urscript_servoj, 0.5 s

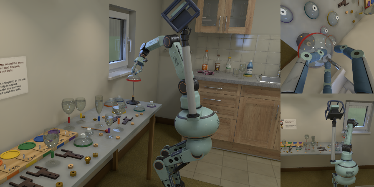R joints 33 14 85 39 84 -69, 459 -125 279, 16 54 -83, 86 34 38, 29, tips 0 -9 147, 25 14 147, -26 16 147. Torso joints 154. Base. Camera -323 1780 611, 34 -91 -24, -93 -36 4
servoj([0.5780, 0.2518, 1.4918, 0.6811, 1.4670, -1.2023])
rq_move(203)
set_thumb([0.000, -0.009, 0.147])
set_index([0.025, 0.014, 0.147])
set_middle([-0.026, 0.016, 0.147])
set_torso([0.154])
set_base([0.000, 0.000, 0.0000])

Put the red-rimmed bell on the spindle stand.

servoj([0.5597, 0.3259, 1.6315, 0.7102, 1.2922, -1.3283])
rq_move(230)
set_thumb([0.000, -0.005, 0.145])
set_middle([-0.018, 0.011, 0.144])
set_base([0.000, 0.000, -0.0001])
